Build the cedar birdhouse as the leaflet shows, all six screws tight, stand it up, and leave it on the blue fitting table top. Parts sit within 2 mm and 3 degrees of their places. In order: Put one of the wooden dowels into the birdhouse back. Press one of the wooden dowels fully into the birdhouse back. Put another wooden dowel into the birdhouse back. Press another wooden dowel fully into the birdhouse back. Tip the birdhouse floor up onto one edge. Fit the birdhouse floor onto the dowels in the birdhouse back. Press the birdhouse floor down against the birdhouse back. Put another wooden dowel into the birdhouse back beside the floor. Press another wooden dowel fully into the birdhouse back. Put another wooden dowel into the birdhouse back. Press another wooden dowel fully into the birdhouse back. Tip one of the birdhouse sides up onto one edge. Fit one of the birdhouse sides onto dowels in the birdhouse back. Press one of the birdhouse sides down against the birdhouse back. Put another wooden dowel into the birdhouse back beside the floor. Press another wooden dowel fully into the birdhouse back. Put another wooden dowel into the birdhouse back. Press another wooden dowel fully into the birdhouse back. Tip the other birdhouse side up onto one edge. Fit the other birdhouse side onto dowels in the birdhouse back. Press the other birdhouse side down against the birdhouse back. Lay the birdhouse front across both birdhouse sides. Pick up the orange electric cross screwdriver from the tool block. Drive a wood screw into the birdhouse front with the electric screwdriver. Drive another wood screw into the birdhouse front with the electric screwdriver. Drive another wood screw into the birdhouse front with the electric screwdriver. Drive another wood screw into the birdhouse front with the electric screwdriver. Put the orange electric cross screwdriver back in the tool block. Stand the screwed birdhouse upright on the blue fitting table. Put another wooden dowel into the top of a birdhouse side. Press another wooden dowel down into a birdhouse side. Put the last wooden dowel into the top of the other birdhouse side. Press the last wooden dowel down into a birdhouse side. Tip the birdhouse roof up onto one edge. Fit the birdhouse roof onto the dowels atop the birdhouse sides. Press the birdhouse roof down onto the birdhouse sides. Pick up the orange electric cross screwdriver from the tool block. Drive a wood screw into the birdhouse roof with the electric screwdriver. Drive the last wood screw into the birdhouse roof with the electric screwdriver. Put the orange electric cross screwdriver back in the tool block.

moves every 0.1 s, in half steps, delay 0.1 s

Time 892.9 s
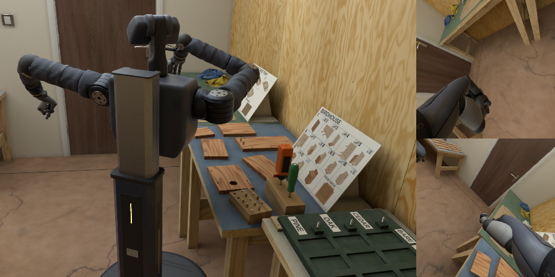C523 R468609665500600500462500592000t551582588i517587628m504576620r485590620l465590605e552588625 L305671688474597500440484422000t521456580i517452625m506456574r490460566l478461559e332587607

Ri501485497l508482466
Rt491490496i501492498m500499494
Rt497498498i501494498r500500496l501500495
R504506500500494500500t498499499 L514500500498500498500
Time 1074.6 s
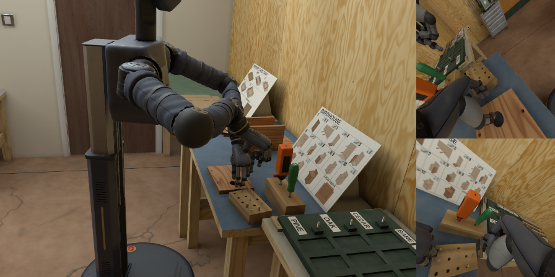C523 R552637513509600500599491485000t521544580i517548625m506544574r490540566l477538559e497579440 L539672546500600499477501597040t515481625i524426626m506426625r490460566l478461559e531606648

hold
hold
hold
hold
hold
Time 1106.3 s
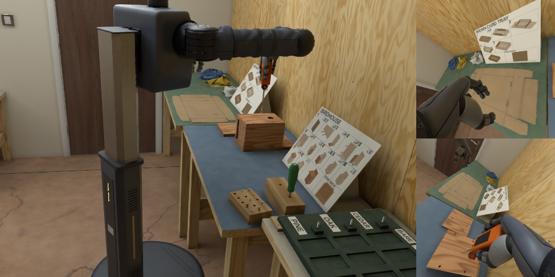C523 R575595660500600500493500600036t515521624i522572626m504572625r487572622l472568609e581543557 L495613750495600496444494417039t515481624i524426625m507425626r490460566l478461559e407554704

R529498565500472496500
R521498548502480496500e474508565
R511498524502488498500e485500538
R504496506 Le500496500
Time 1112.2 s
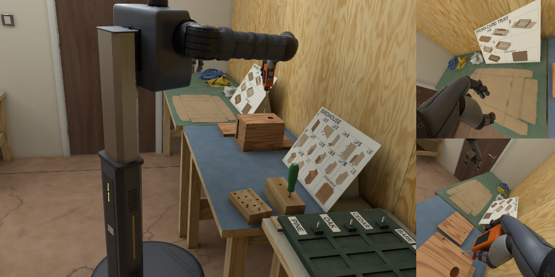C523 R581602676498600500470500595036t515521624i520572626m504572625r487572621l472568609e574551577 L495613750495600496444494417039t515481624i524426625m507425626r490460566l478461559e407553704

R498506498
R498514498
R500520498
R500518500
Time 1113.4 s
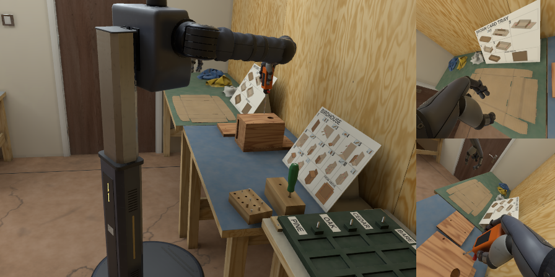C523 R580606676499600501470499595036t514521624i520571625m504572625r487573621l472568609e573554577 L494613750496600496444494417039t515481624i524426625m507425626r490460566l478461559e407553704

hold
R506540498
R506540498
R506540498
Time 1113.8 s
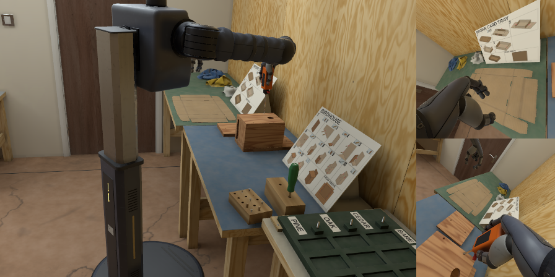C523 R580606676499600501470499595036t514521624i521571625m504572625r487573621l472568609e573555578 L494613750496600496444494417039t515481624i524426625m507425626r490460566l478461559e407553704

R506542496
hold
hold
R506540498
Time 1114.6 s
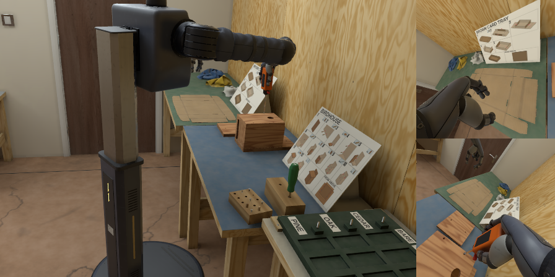C523 R580607676499600501470499595036t513521624i521571625m504573625r487573621l472568609e573555577 L494613750496600496444494417039t515481624i524426625m507425626r490460566l478461559e407553704

R506540498
R506540498
Rr501496499
hold
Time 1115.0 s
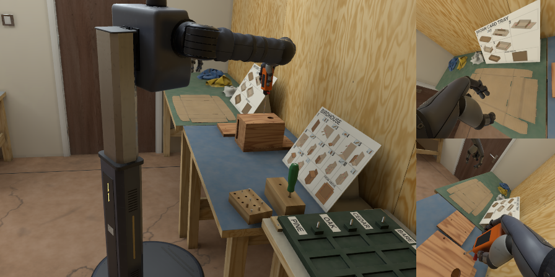C523 R580607676499600501470499595036t512521624i521571625m504573625r487574621l472568609e573555578 L494613750496600496444494417039t515481624i524426625m507425626r490460566l478461559e407553704

hold
hold
Rr500496500
R506536498
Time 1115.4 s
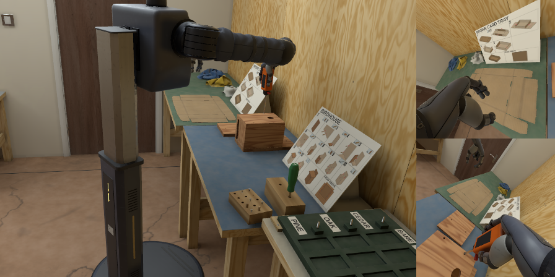C523 R580608676499600501469499595036t510522624i521571625m505574625r488576621l472568609e573555578 L494613750496600496444494417039t515481624i524426625m507425626r490460566l478461559e407553704

R508538498
R508538496
R508540496
hold
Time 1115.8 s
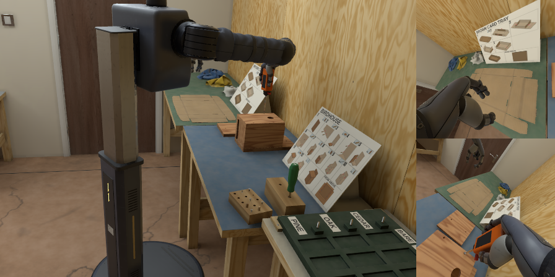C523 R580608676499600501469499595036t509522623i521571625m505574625r488577622l472568609e573556578 L494613750496600496444494417039t515481624i524426625m507425626r490460566l478461559e407553704

R510540496
hold
R508540496
hold
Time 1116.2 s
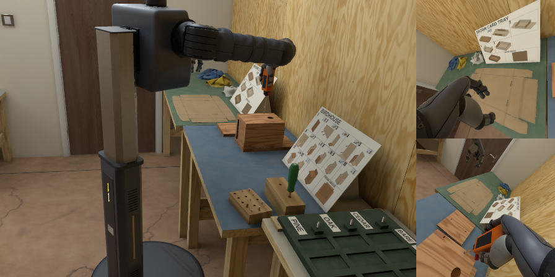C523 R581608676499600501469499595036t508522623i522570625m505574625r488577622l472568609e573556578 L494613750496600496444494417039t515481624i524426625m507425626r490460566l478461559e407553704

R508540498
R508542498
R506540498496504502500
R506540496
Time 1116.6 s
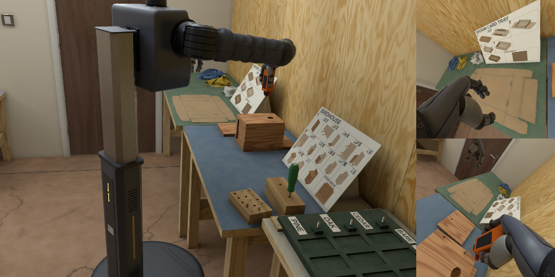C523 R581609676499600501469499595035t507521623i522570625m505574625r488577622l472568609e573556578 L494613750496600496444494417039t515481624i524426625m507425626r490460566l478461559e407553704

R506542496
hold
R506542496
hold
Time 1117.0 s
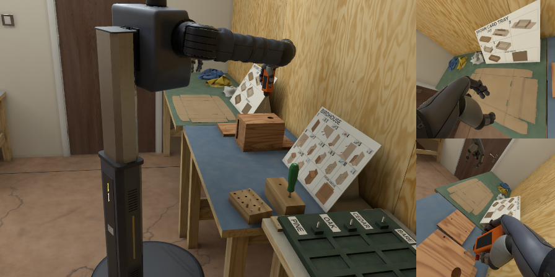C523 R581609676499600501470499595035t506521623i522569625m505574625r488577622l472568609e573556578 L494613750496600496444494417039t515481624i524426625m507425626r490460566l478461559e407553704

R508542498
R508544498
hold
hold
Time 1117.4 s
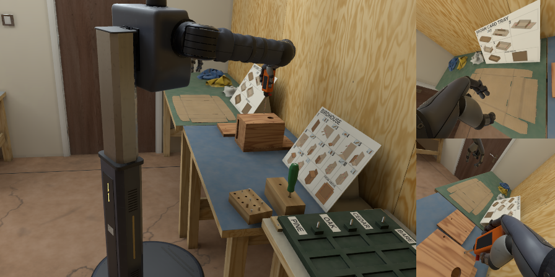C523 R581610676499600501469499595035t505521623i522569625m505573625r488577622l472568609e573557578 L494612750496600496444494417039t515481624i524426625m507425626r490460566l478461559e407553704

R506544496
hold
hold
hold
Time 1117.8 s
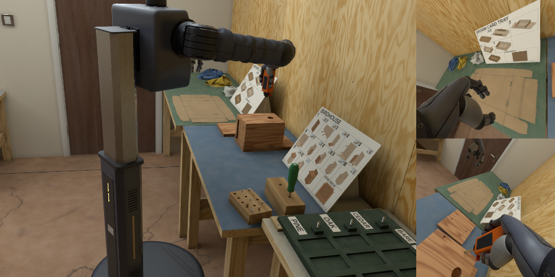C523 R581610676499600501469499595035t504521623i522568625m505573625r488577622l472568609e573557578 L494612750496600496444494417039t515481624i524426625m507425626r490460566l478461559e407553704

R506544498
hold
R506544496
hold
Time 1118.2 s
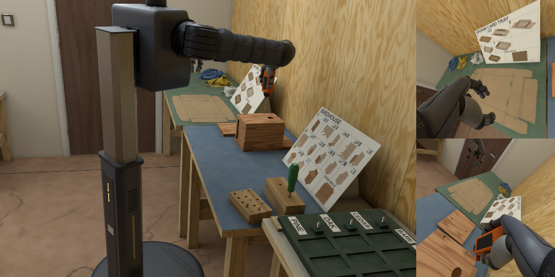C523 R581610676499600501469499595035t503520623i522567625m505573625r488577622l472568609e573557578 L494612750496600496444494417039t515481624i524426625m507425626r490460566l478461559e407553704

hold
R506544498t515538488
hold
hold
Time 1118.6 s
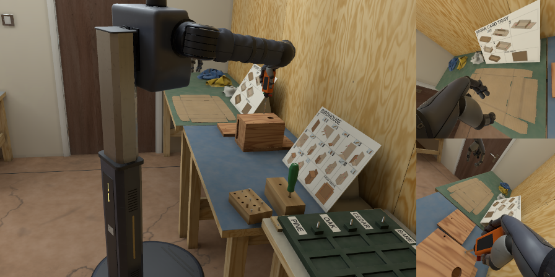C523 R581610676499600501469499595035t501520622i522566624m505573625r488577622l472568609e573557578 L494612750496600496444494417039t515481624i524426625m507425626r490460566l478461559e407553704

hold
R506542496
R506542496
hold
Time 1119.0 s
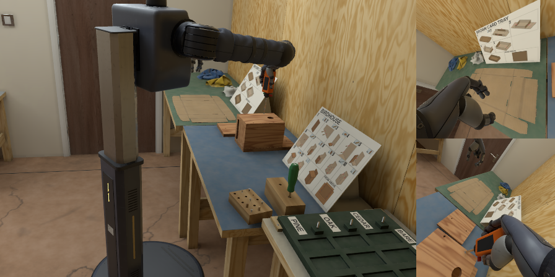C523 R581611676499600501469499595034t499519622i521565624m506572624r488577622l472568609e572557578 L494613750496600496444494417039t515481624i524426625m507425626r490460566l478461559e407553704

R506544498
hold
R506542496
hold
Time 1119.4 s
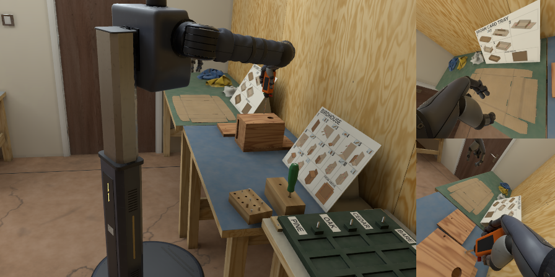C523 R581611676499600501469499595034t499519622i521564624m506572624r488577622l472568609e572558578 L494612750496600496444494417039t515481624i524426625m507425626r490460566l478461559e407553704

hold
R506542496
hold
hold
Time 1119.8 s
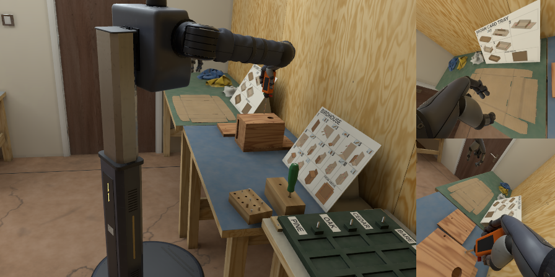C523 R581611676499600501469499595034t499519622i521564624m506572624r488577622l472568609e572558578 L494613750496600496444494417039t515481624i524426625m507425626r490460566l478461559e407553704

R506542498
hold
hold
R506542496
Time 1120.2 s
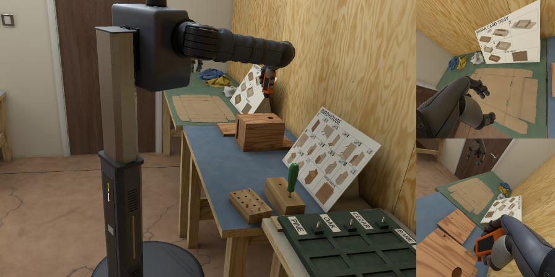C523 R581611676499600501469499595034t498519622i521564624m506572624r488577622l472568609e572558578 L494612750496600496444494417039t515481624i524426625m507425626r490460566l478461559e407553704

hold
hold
hold
R506544496
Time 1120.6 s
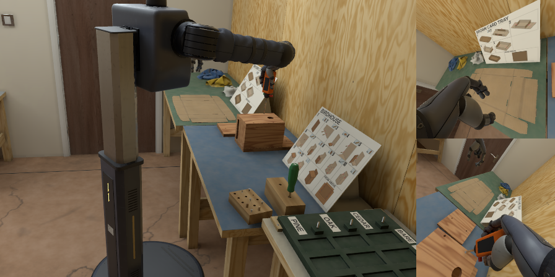C523 R581611676499600501469499595033t496519621i521563623m506571624r488577622l472568609e572558578 L494612750496600496444494417039t515481624i524426625m507425626r490460566l478461559e407553704

hold
hold
hold
hold
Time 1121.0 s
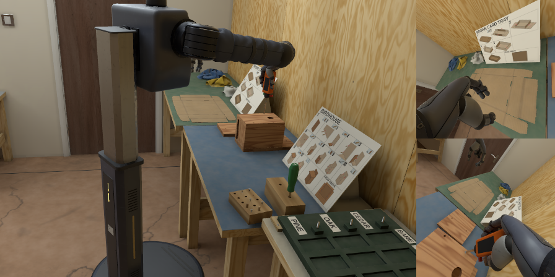C523 R581612676500600501468499595033t496519621i521563623m506571624r488577622l472568609e572558578 L494612750496600496444494417039t515481624i524426625m507425626r490460566l478461559e407553704

hold
hold
hold
hold
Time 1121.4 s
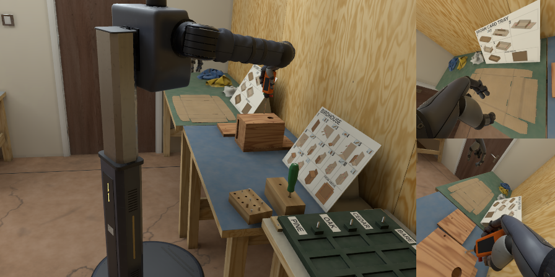C523 R581612676500600501469499595033t496519621i521563623m506571624r488577622l472568609e572558578 L494612750496600496444494417039t515481624i524426625m507425626r490460566l478461559e407553704

hold
hold
R508528498
R508512498
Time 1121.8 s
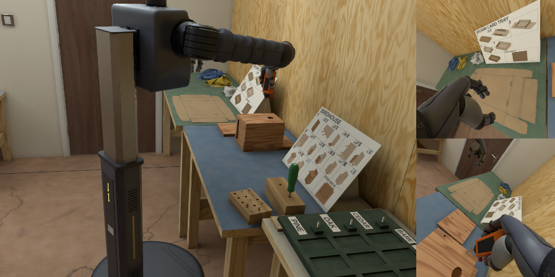C523 R581612676500600501469499595033t496519621i521563623m506571624r488577622l472568609e572558578 L494612750496600496444494417039t515481624i524426625m507425626r490460566l478461559e407553704

R508488500
R506468498
R502456498t511538488i499482494
R498454498t505537487i499479492r501495499
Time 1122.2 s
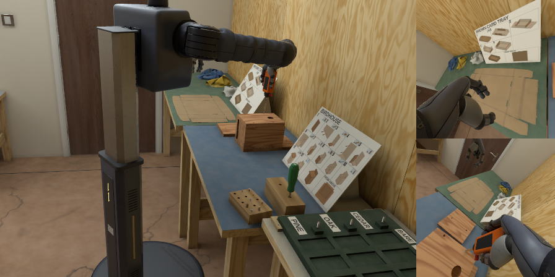C523 R582609676498600499470500595036t507520624i521569625m505573625r487576622l472568609e573556577 L495613751495600496444494417039t515481624i524426625m507425626r490460566l478461559e407553705

R496470498t502537487m500488496
R498488500
Rt503537487i499479493r501495499
hold
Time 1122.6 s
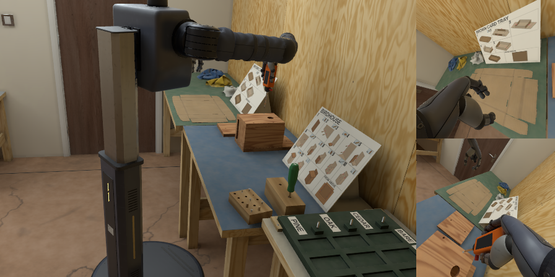C523 R582603675498600499471500596035t504520623i522568625m505573625r487576622l472568609e574553577 L494613750495600496444494417039t515481624i524426625m507425626r490460566l478461559e407553704

Rt504536488i499480494 B500500499
B497500490
Rt504536488i498482494r501495499 B491500473
R500498494 L502498496 B485501454
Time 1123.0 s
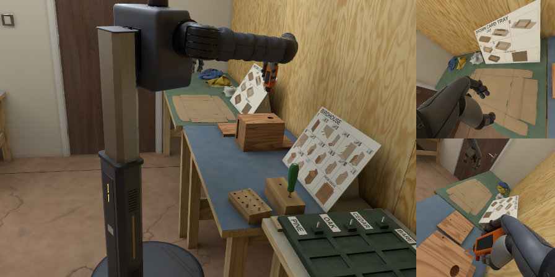C523 R582603675498600499471500596035t501520623i522566625m505572625r487577622l472568609e573553576 L496613750495600496444494418039t515481624i524426625m507425626r490460566l478461559e408553705

R502496490 B481501442
R502496488 L504494490 B480501438
L500496494 B481501442
Rt506536489r501495499 B484501451
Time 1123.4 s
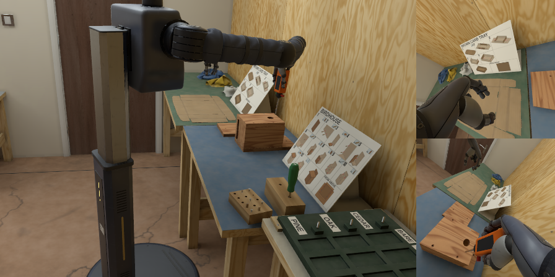C523 R591603648498600499487500599034t499520622i521566625m505572625r488577622l472568609e567553552 L518613736495600497432494427039t515481624i524426625m507425626r490460566l478461559e424553705

B489500468
R498498508 L496504508
R498500508t506536489i500484495m500489497 L496504508
R500500506
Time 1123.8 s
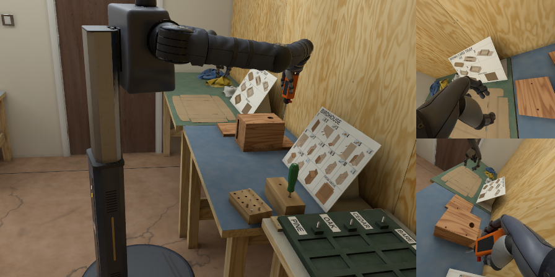C523 R594603630498600500497500600034t497519622i521565624m505572625r488577622l472568609e560553537 L530613725494600498424494435039t515481624i524426625m507425626r490460566l478461559e434553704

hold
hold
hold
hold
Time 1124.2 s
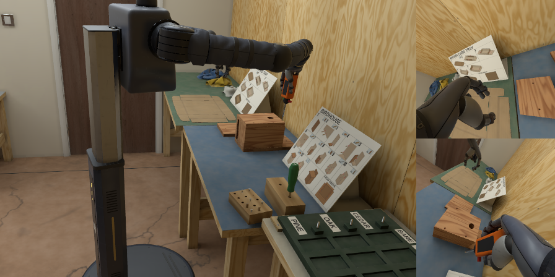C523 R594603631498600500497500600033t496519622i522564624m505572625r488578622l472568609e561553538 L530613726494600497425494434039t515481624i524426625m507425626r490460566l478461559e433553704

hold
R498500498
R490504480500498500500
R479508456500496500500
